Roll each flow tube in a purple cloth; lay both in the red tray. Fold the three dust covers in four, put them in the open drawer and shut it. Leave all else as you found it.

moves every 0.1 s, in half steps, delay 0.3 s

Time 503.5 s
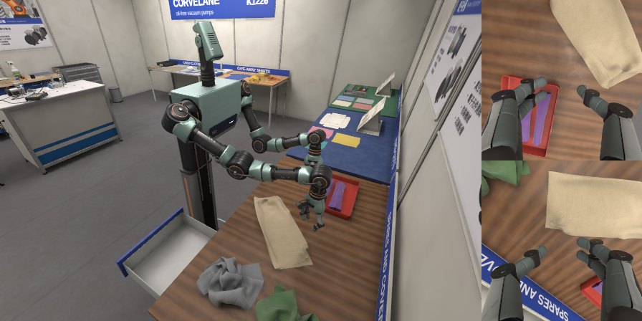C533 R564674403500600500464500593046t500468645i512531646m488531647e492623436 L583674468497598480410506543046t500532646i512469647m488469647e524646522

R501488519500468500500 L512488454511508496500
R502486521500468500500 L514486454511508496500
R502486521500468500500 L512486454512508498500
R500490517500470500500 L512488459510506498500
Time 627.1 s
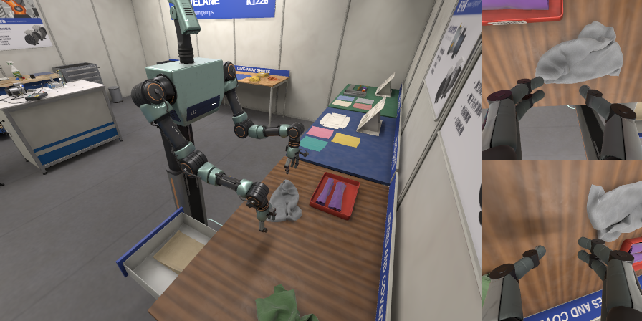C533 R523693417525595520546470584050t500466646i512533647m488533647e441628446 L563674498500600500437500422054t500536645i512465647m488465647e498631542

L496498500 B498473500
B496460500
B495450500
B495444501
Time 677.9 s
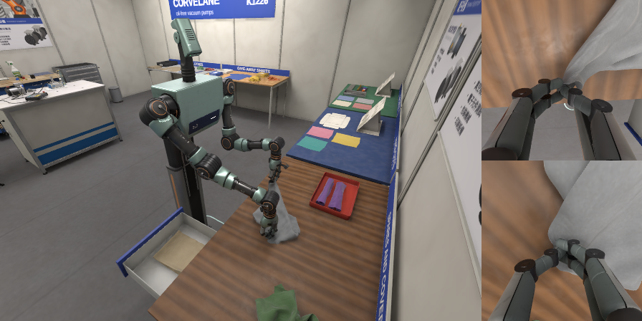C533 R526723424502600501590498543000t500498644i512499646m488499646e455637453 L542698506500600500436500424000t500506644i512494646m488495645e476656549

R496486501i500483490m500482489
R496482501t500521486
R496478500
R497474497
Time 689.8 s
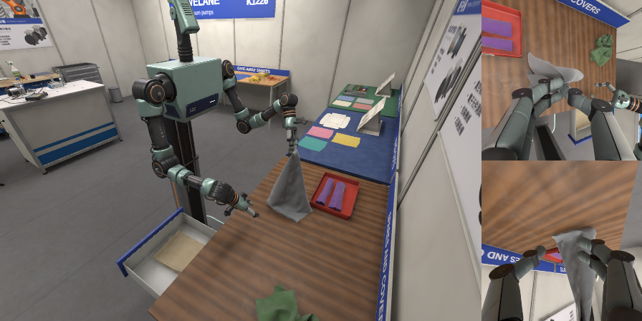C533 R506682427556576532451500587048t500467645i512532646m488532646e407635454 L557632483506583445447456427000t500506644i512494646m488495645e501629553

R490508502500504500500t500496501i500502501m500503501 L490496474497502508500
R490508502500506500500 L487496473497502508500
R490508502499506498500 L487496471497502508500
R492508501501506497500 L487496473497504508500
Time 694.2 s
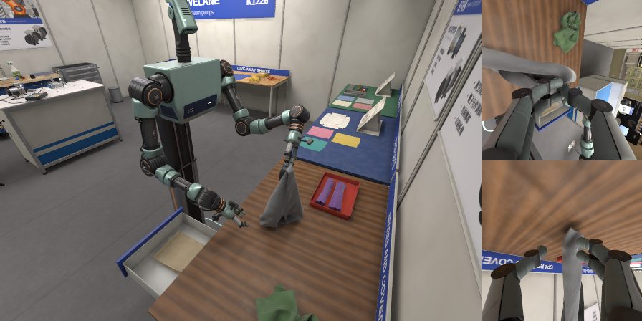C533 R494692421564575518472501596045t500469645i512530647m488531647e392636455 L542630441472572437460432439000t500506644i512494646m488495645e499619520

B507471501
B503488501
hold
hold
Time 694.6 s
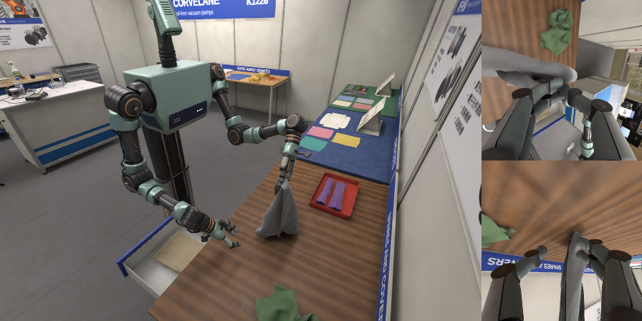C533 R485694397564574519472499596045t500469645i512530647m488531647e384636434 L533630416472574438459433438000t500506644i512494646m488495645e492619499

hold
hold
hold
hold
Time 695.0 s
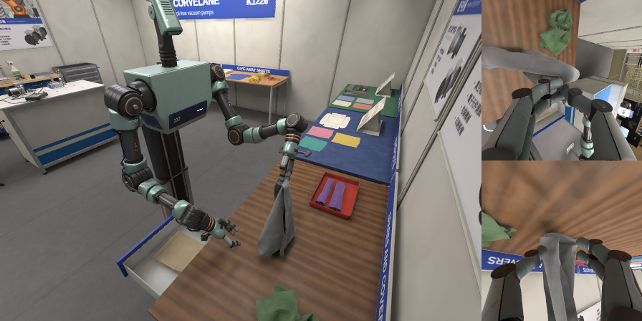C533 R486692399564574518472501596045t500469645i512530647m488531647e383636432 L535630419472573437460432439000t500506644i512494646m488495645e491619497

hold
hold
R500496506
hold
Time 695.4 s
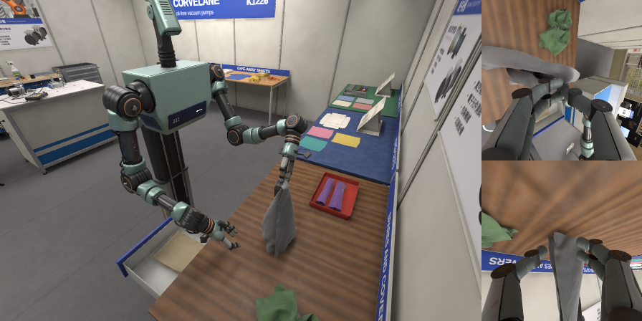C533 R486693397564574519472500596045t500469645i512530647m488531647e383636431 L534630417472573438459432439000t500506644i512494646m488495645e491619496

hold
hold
hold
hold
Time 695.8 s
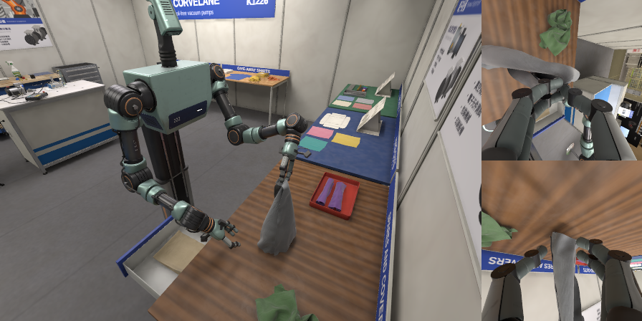C533 R486693398564574519472500596045t500469645i512530647m488531647e383636431 L534630418472573438460432439000t500506644i512494646m488495645e491619496

hold
hold
hold
hold
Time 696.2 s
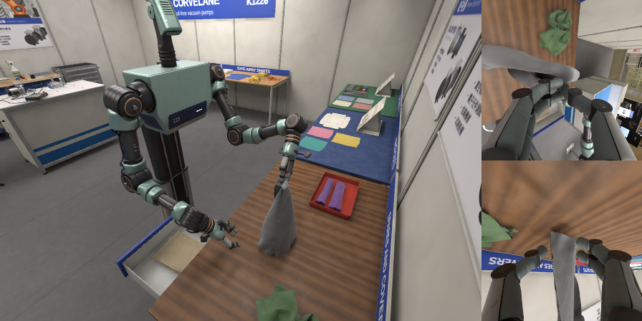C533 R486693398564574519472500596045t500469645i512530647m488531647e383636431 L534630417472573438460432439000t500506644i512494646m488495645e491619496

hold
hold
hold
R500496500501508504500t500497500i500503500m500502500 L499514520504500499500
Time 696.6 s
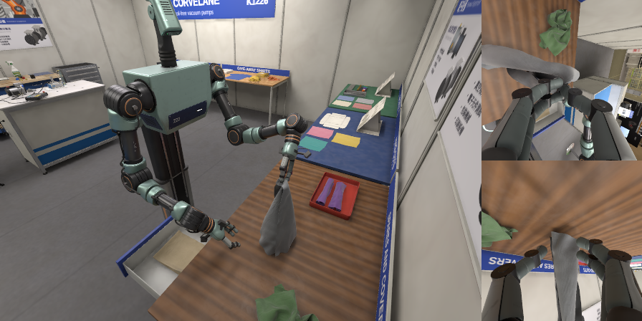C533 R486693398564574519472500596045t500469645i512530647m488531647e383636431 L534630417472573438460432439000t500506644i512494646m488495645e491619496

R501494497504516509500 L501530536507502495500
R501494497504520511500 L503536542509502495500
R501494497504520511500 L503536542509502495500
R501494497504520511500 L501538542509502495500
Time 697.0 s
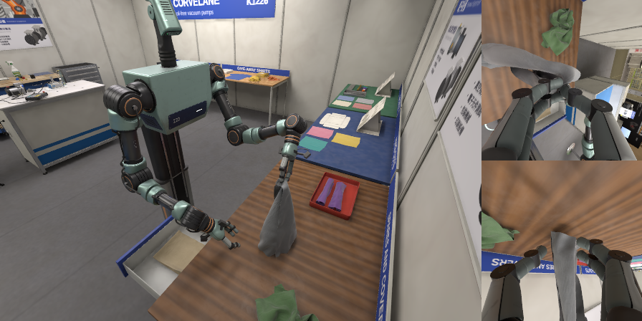C533 R486693397563576517476499597047t500468645i512531647m488531647e383636431 L534632420473575439459434437000t500506644i512494646m488495645e490620497

R501494497504518511500 L501536540509502496500
R501494497504518511500 L501536540510500494500
R500494496504518511500 L503536540510500494500
R500494496504520511500 L503536540509502495500
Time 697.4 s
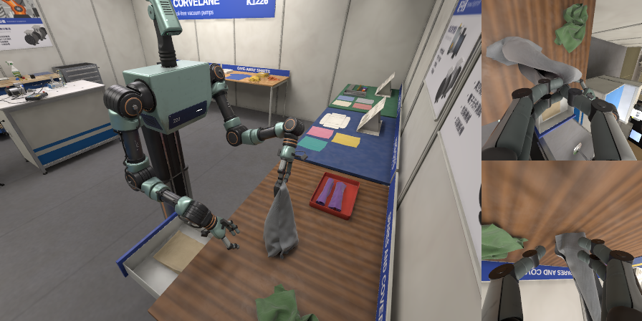C533 R486692396558580510491494599049t500466645i512533647m488532647e386636434 L535641429475579445455440434000t500506644i512494646m488495645e489623503

R501494497504520511500 L503536540509502495500
R501494497502520512500 L501536542509502495500
R501494497502518512500 L503534540509502495500
R501494497504518511500 L503536540509502496500
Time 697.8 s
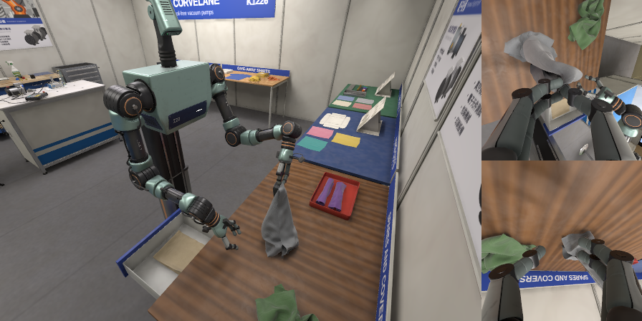C533 R487691395553585505507490599049t500466645i512533647m488532647e389637436 L536649438478584451452447430000t500506644i512494646m488495645e487626508

R500494496504520511500 L501538540509502496500
R500494496504520511500 L501538540509500495500
R500494496504518511500 L503534540509500495500
R501494497504518511500 L501534542509502495500
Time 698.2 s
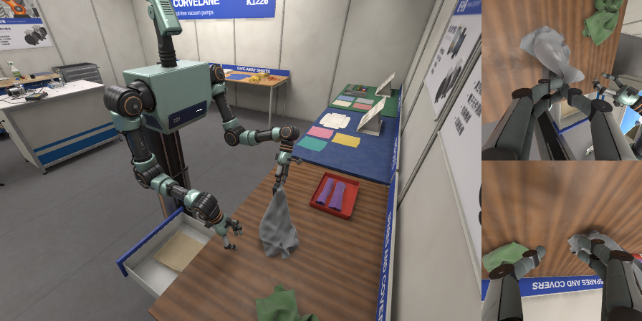C533 R487690394545589501522488597049t500466645i512533647m488532647e394637438 L537658447480588457449453428000t500506644i512494646m488495645e485629514

R501494497504518511500 L501534542510502494500
R500494496504518511500 L502532544510502494500
R500496496504520511500 L501530542509502496500
R502494495504520511500 L500532545509500496500
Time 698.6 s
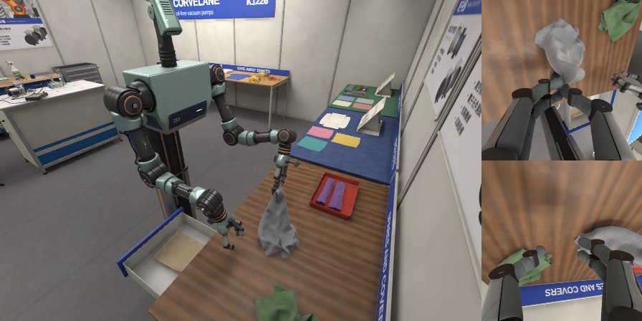C533 R487689392536593498539487591049t500466645i512533647m488532647e400636439 L538668457484592464447462425000t500506644i512494646m488495645e483632521

R500494496504518511500 L502532544509500495500
R500496496504518511500 L502532544509502495500
R500494496504520511500 L502532544509502496500
R500494496504520511500 L501532542509502496500
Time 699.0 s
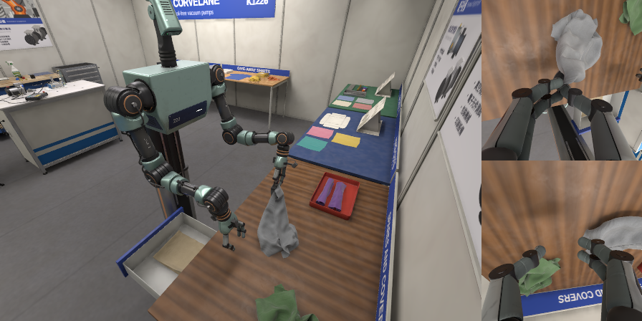C533 R488689391529596496551488585049t500466645i512533647m488532647e404636438 L539674465486594470445468423000t500506644i512494646m488495645e482633526

R500496496504518511500 L502532544509502495500
R502494495504518509500 L500532545509500495500
R500494496504520511500 L500532545509500495500
R500494496504520511500 L500532543509502495500
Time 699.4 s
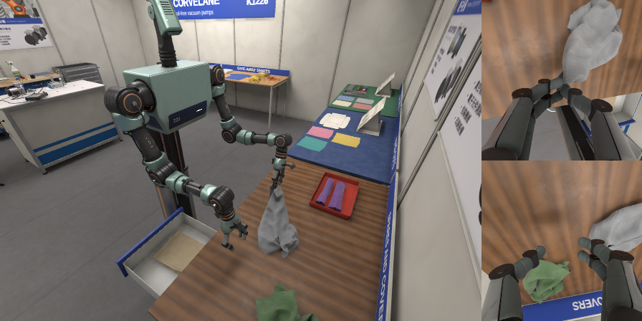C533 R488688390520598496564490576049t500466645i512533647m488532647e409635437 L540682475489597477443475422000t500506644i512494646m488495645e480633532

R500496496504518511500 L501532542509502496500
R500494494504518511500 L502532544511502496500
R500494494504520511500 L501532542510502494500
R500496494504518511500 L501532540509502495500
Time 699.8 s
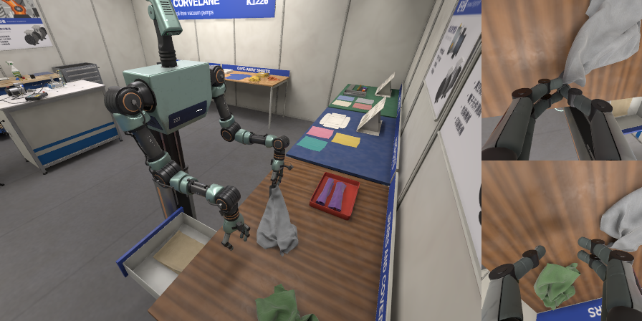C533 R488687389511599497575494566049t500466645i512533647m488532647e414633435 L540689485492598483442482421000t500506644i512494646m488495645e478634538

R500494496504518509500 L501530542509500495500
R499496498502512506500 L501516525
L497506510502500499500
hold
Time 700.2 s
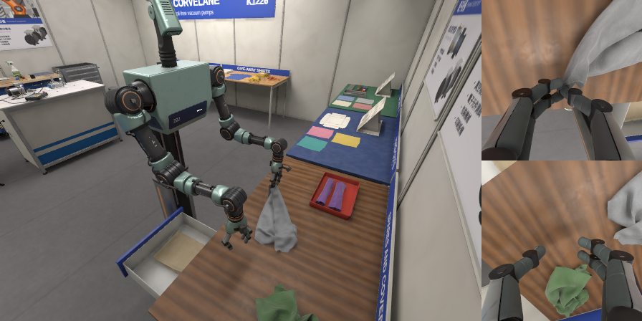C533 R489687388502600499584499554049t500466645i512533647m488532647e419632431 L541697494496599490440490421000t500506644i512494646m488495645e477634542

R497498499
hold
hold
L497496499
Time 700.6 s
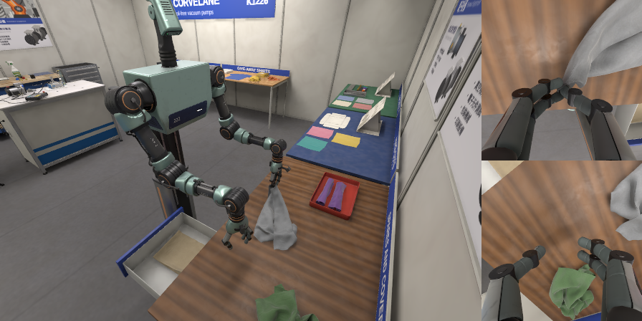C533 R489686388500600500586500551049t500466645i512533647m488532647e421631430 L541699497497600492440492420000t500506644i512494646m488495645e476634544

R497498499 L499496496
hold
R497500499 L497498499
hold
hold
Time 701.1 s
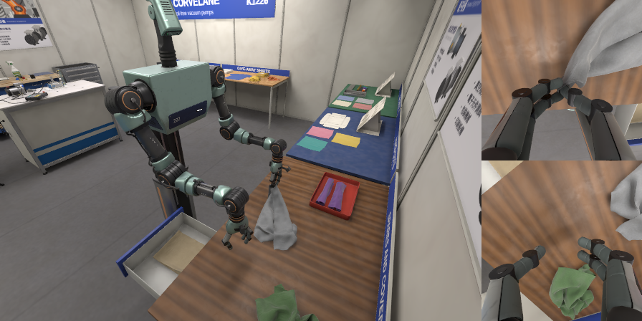C533 R489686387500600500586500551049t500466645i512533647m488532647e421631430 L541698496497600492440492420000t500506644i512494646m488495645e476634544

hold
hold
hold
L499498509
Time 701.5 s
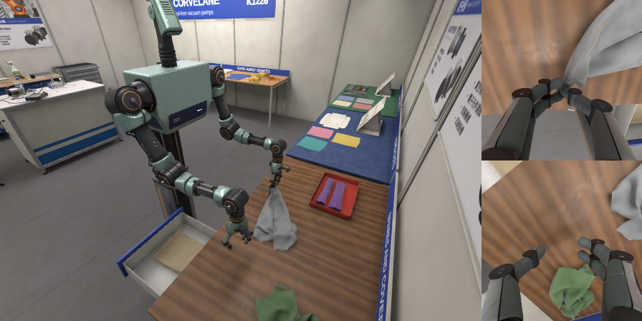C533 R489687387500600500586500551049t500466645i512533647m488532647e421631430 L541698496497600492440492420000t500506644i512494646m488495645e476634544

L500498517
L502498521
L502498523
L502498521
L501498519
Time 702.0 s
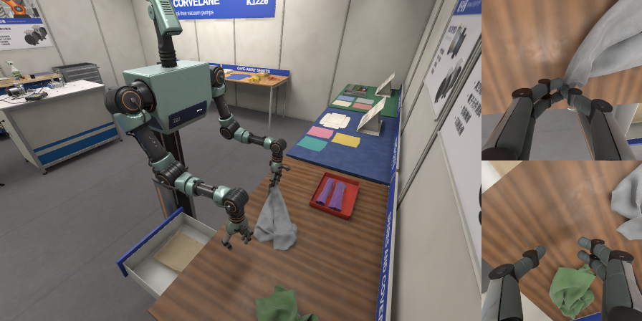C533 R489687387500600500586500551049t500466645i512533647m488532647e421631430 L542699498497600492440492420000t500506644i512494646m488495645e476634545

L501498519
L501498519
L502498521
L502498521
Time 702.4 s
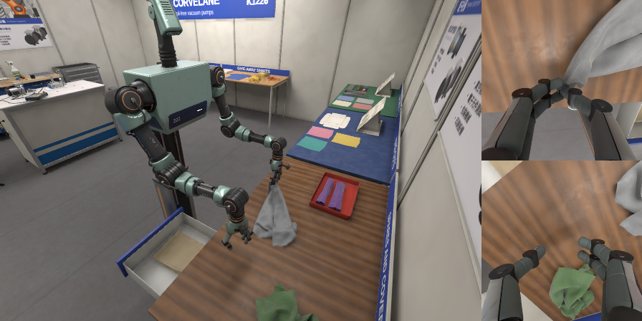C533 R489687387500600500586500551049t500466645i512533647m488532647e421631430 L543699503497600492440492420000t500506644i512494646m488495645e477633549

L502496521
L502496521
L501498519
L501498519
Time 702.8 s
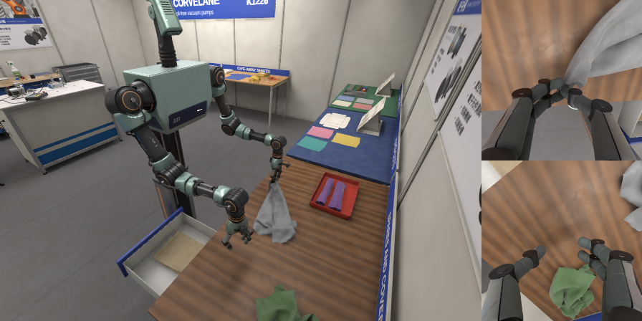C533 R489687387500600500586500551049t500466645i512533647m488532647e421631430 L544698508497600492440492420000t500506644i512494646m488495645e478631555

L500498511
hold
L498498501
hold
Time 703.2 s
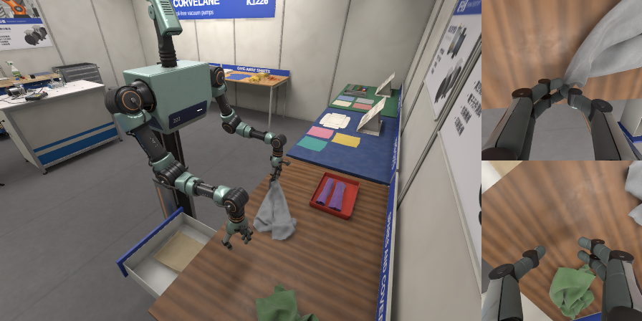C533 R489687387500600500586500551049t500466645i512533647m488532647e421631430 L544698511497600492440492420000t500506644i512494646m488495645e479630558

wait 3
L497498497 B500501500
L494498496 B500502500
L493498494 B500504500
L491498493 B500506500
L489498489 B500507500
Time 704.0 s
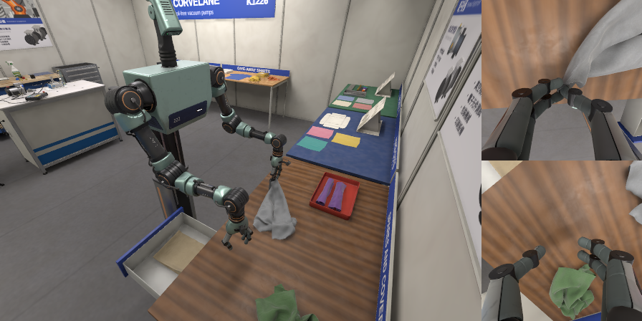C533 R489687387500600500586500551049t500466645i512533647m488532647e421631430 L544699511497600492440492420000t500506644i512494646m488495645e479630558

L489498487 B500508500
L488498485 B500509500
L487498484 B500511500
L485498482 B501511500
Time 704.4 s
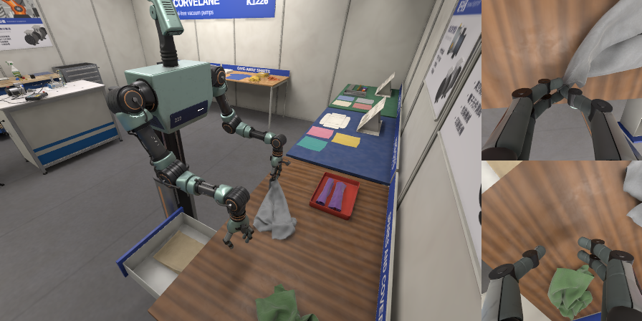C533 R490687389500600500586500551049t500466645i512533647m488532647e422631432 L544698511497600492440492420000t500506644i512494646m488495645e479631558

L484498481 B501512500
L483498479 B500513500
L482498477 B500515500
L481498478 B500515500
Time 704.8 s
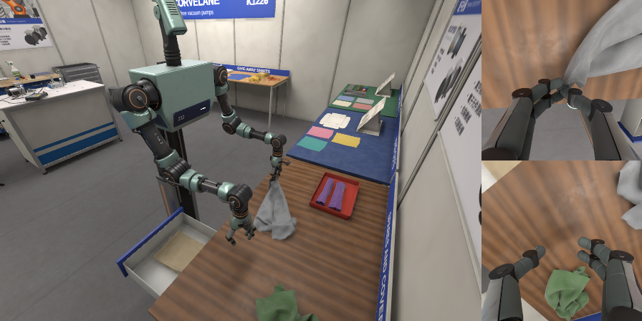C533 R492687393500600500586500551049t500466645i512533647m488532647e425631435 L544698511497600492440492420000t500506644i512494646m488495645e479632559

L481498478 B500515500
L480498476 B500516500
L478498472 B500516500
L479500474 B500516500
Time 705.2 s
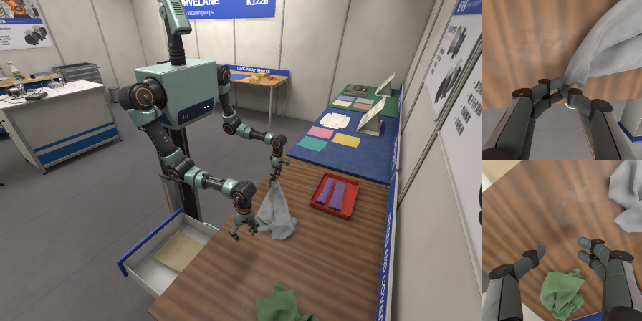C533 R496687398500600500586500551049t500466645i512533647m488532647e428631440 L544698511497600492440492420000t500506644i512494646m488495645e480634560

L479498474 B501516500
L479498474 B501517500
L482498475 B500516500
L479498474 B500516500
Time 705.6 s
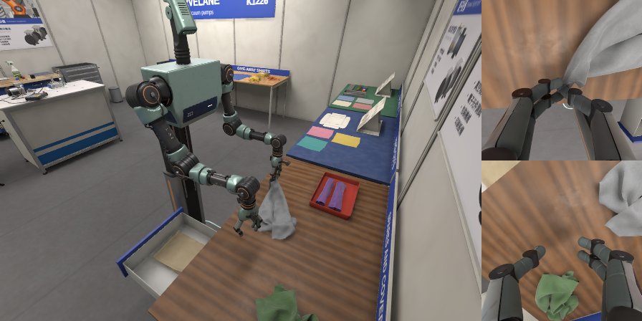C533 R500687404500600500586500551049t500466645i512533647m488532647e432631446 L544699511497600492440492420000t500506644i512494646m488495645e480635560

L479498474 B500516500
L480498476 B500516500
L482498477 B500514500
R498498501 L483498479 B501514500
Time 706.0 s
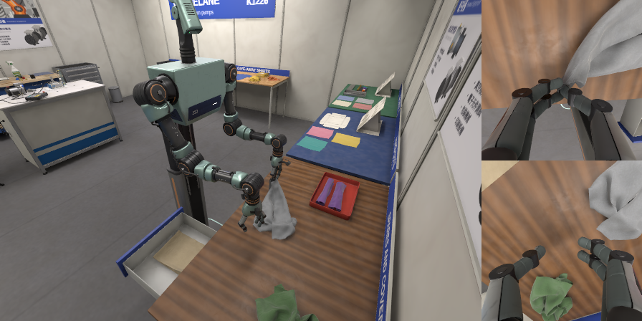C533 R504687410500600500586500551049t500466645i512533647m488532647e437631452 L544698511497600492440492420000t500506644i512494646m488495645e480636560

L483498479 B501513500
L484498481 B500512500
L485498482 B500511500
L485498484 B500510500
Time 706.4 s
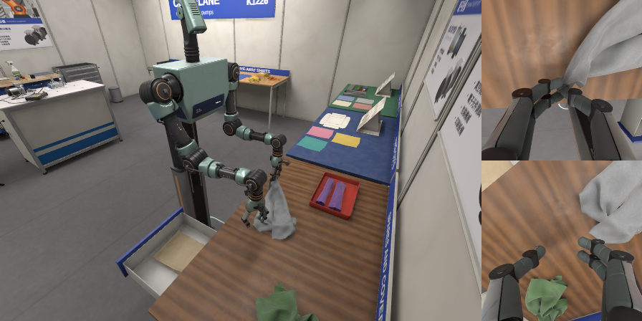C533 R508686415500600500586500551049t500466645i512533647m488532647e440631457 L544698511497600492440492420000t500506644i512494646m488495645e480637560

L489498487 B500509500
L489498489 B500508500
L492498490 B500507500
L493498492 B500505500
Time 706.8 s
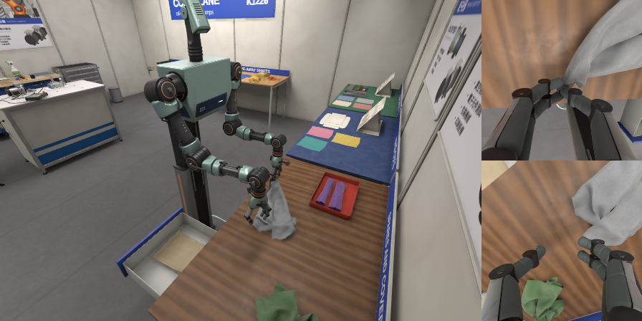C533 R511686419500600500586500551049t500466645i512533647m488532647e443631462 L544698511497600492440492420000t500506644i512494646m488495645e480636560

L493498494 B500503500
B500502500
L497498499
hold
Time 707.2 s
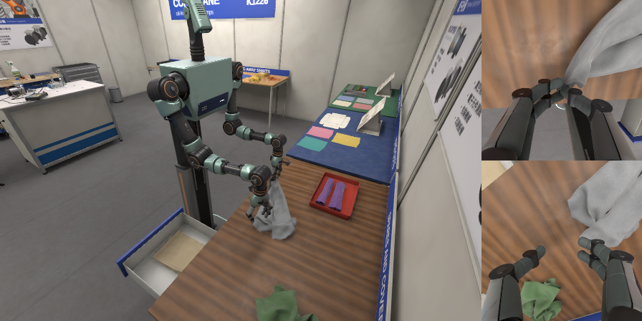C533 R513687422500600500586500551049t500466645i512533647m488532647e445631464 L544699512497600492440492420000t500506644i512494646m488495645e480636561

hold
L498498501
hold
hold
R498500501
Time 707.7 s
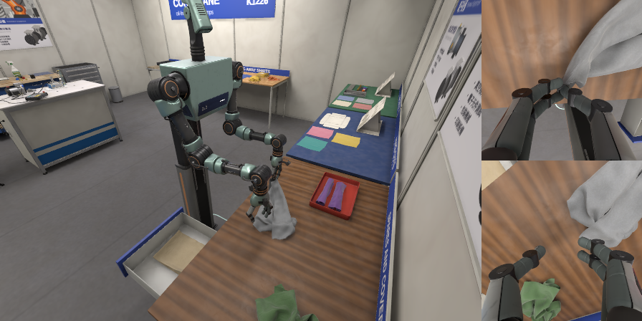C533 R513687422500600500586500551049t500466645i512533647m488532647e445631464 L544698511497600492440492420000t500506644i512494646m488495645e480636561

R498504501e502506499 L498496501e502506499
R498512501e502514499 Le501516497
R498520501e502522499 Le501522497
R498524501e502528499 Le500528496
R498530501e502532499 Le500532496
R499534503e502536499 Le500536494
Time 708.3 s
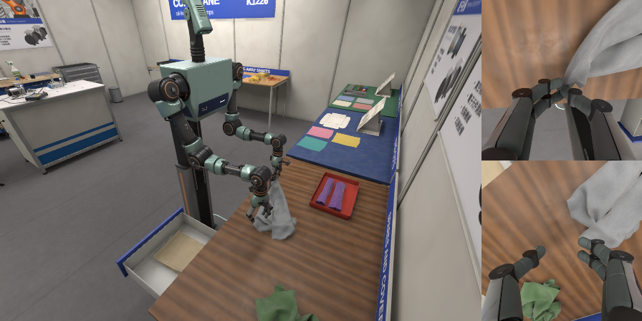C533 R513688422500600500586500551049t500466645i512533647m488532647e445632464 L544698511497600492440492420000t500506644i512494646m488495645e480638560

R499536503e502538499 Le502538493
R498538501e502540499 Le503540492
R498536501e501538497 Le503538492
R498534501e502536499 Le505536492
